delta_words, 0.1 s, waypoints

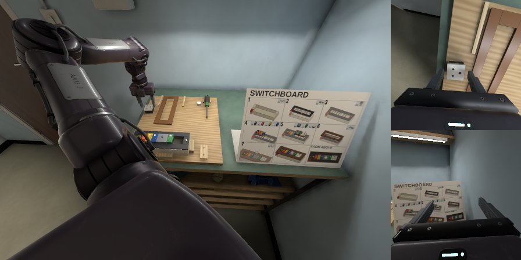R 443 219 79, 36 7 93, 93 -11 -35, 110. L -266 437 599, 0 100 0, 100 0 3, 58. Base. Head 50 47. Camera 1365, 0 73 68, 100 0 0

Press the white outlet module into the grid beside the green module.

R right 0 tipaway 0 L down 8 tipaway 0 B500500500 E499500
